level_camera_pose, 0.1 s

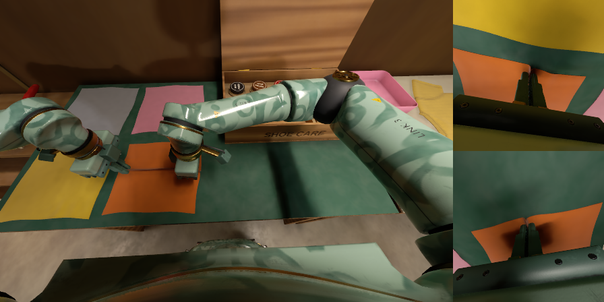R -101 422 176, -11 99 -1, -1 -1 -100, 2. L -309 422 181, 10 100 0, 2 0 100, 4. Base. Head -3 60. Camera 1197, 0 87 50, 100 0 0
R475606294489599499499499400002 L423606295510600500502500600004 B500500500 E500500

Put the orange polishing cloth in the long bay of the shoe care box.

R475605293489599500499500400017 L423606294510600500502500600017
